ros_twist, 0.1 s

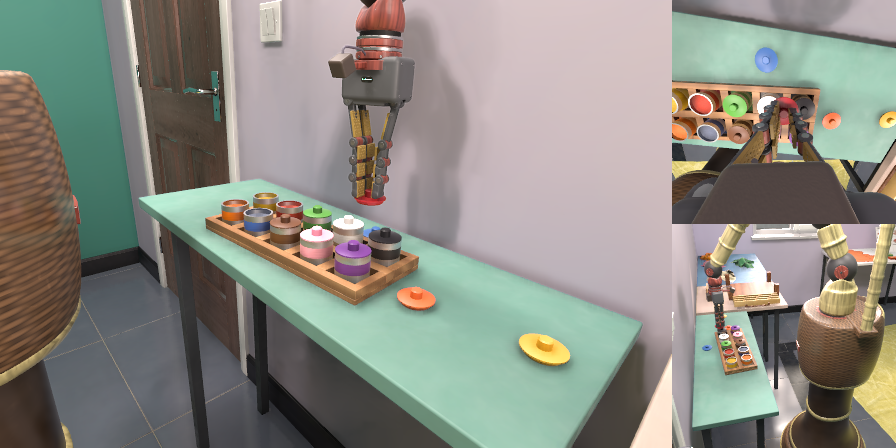R 576 -211 124, 0 -1 -100, 28 -96 1, 14. Camera 184 -646 275, 56 75 -35, 81 -59 4

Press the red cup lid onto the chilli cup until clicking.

twist: {linear: {x: -0.065, y: 0.225, z: 0.005}, angular: {x: 0.00, y: 0.00, z: 0.00}}
gripper: {position: 0.009}
